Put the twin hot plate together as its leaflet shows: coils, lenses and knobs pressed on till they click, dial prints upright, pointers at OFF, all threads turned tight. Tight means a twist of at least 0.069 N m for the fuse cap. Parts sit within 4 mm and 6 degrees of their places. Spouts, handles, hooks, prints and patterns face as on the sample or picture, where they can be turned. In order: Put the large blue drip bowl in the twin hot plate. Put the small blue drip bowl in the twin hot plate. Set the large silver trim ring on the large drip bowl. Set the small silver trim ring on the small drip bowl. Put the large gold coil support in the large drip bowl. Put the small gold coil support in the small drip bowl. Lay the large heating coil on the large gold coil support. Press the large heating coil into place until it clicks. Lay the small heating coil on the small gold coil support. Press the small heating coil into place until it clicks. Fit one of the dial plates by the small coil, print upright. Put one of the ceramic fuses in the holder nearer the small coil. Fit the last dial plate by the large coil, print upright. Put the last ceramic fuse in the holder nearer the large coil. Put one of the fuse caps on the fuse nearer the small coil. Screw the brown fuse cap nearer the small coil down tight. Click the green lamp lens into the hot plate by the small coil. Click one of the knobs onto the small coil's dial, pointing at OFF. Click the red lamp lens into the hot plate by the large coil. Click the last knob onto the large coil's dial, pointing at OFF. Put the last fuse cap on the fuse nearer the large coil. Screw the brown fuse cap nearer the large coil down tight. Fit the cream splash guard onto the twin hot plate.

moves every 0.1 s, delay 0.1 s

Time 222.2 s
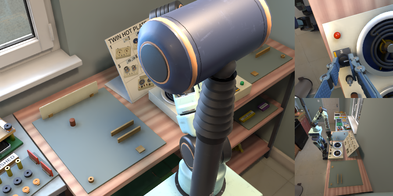C542 R555753518501600500439501579025e517625463

R500496500500500500507
hold
hold
hold
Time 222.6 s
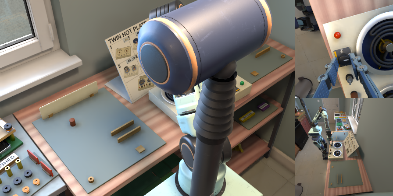C542 R555752518500600500439500579033e517624463

hold
hold
R498492500500499500504
R493484500500497500500
R478487498500491500500
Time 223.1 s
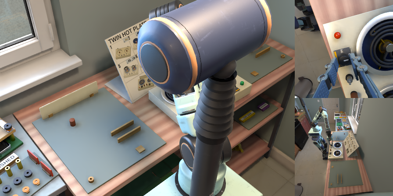C542 R554751518501600500439501579036e517624462

R462495496499485500500
R453499496499483500500
R451500496500482500500
R453500496500482500500e483497487
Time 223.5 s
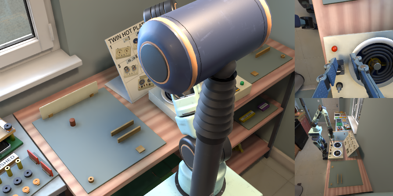C542 R540747517501600499425501566037e512620456

R453500496500482500500e483499488
R452500496500481501500e485499488
R451500496500481501500e486500489
R452500496500482500500e487501491
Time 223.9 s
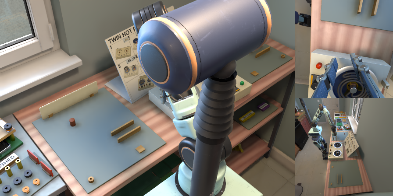C542 R519747515501600500410501543037e504619450

R452501496500482500500e487502492
R452501496500481500500
R452500496500482501500
R451500496500482501500
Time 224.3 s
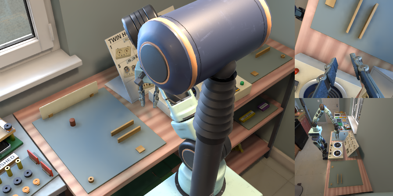C542 R499747513501600500401501516037e498620446

R453500497500482500500
R451500496500481500500
R452500496500481501500
R453500496500482501500
